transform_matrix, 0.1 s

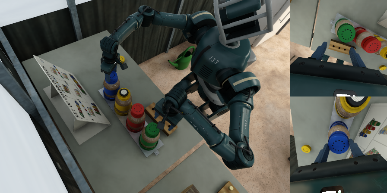R 572 -87 192, -1 0 -100, 63 77 -1, 59. L 409 250 242, 0 0 -100, 52 -86 0, 70. Base. Camera 669 522 996, -25 -47 -85, -95 28 12
right matrix: -0.774 0.633 -0.009 0.572 0.633 0.774 -0.001 -0.087 0.007 -0.007 -1.000 0.192; gripper: 0.059
left matrix: 0.857 0.515 0.002 0.409 0.515 -0.857 -0.001 0.250 0.001 0.002 -1.000 0.242; gripper: 0.070
base: 0.000 0.000 0.000

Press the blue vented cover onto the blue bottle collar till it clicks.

right matrix: -0.775 0.632 -0.011 0.573 0.632 0.775 -0.002 -0.087 0.007 -0.008 -1.000 0.190; gripper: 0.045
left matrix: 0.857 0.516 0.000 0.409 0.516 -0.857 -0.001 0.250 0.000 0.001 -1.000 0.242
